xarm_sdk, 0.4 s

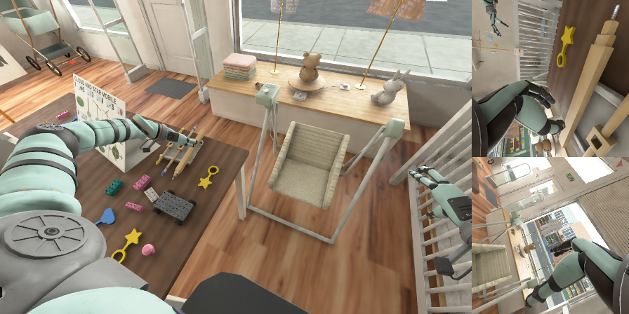R 504 -233 227, 63 1 -77, 65 54 54, 81, tips 13 -10 103, 18 89 104, 3 90 105. L 534 491 72, 60 7 -80, -13 99 -1, 34, tips 12 -16 104, 18 -63 105, 3 -63 105. Base. Head 26 43. Camera 134 38 640, 56 32 -77, 44 -90 -6
right.set_servo_cartesian([504.4, -233.4, 227.0, 145.3, 19.6, 116.3])
right.set_gripper_position(850)
right.move_thumb(12.7, -10.4, 103.3)
right.move_index(17.8, 89.0, 104.3)
right.move_middle(3.4, 89.7, 105.3)
left.set_servo_cartesian([534.5, 490.7, 71.6, -179.3, 36.9, -172.4])
left.set_gripper_position(359)
left.move_thumb(12.4, -16.2, 104.0)
left.move_index(17.7, -62.5, 105.0)
left.move_middle(3.5, -63.1, 104.8)
base.move(0.0, 0.0, 0.0)
head.move(26.2, 43.4)

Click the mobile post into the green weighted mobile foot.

right.set_servo_cartesian([504.2, -233.6, 226.9, 145.3, 19.5, 116.3])
right.move_thumb(12.6, -10.3, 103.3)
right.move_middle(3.4, 89.6, 105.3)
left.set_servo_cartesian([535.2, 491.3, 68.6, -180.1, 37.2, -172.8])
left.move_thumb(12.3, -15.9, 104.1)
left.move_index(17.7, -62.7, 105.0)
left.move_middle(3.5, -63.6, 105.0)
base.move(0.2, 0.0, 0.0)
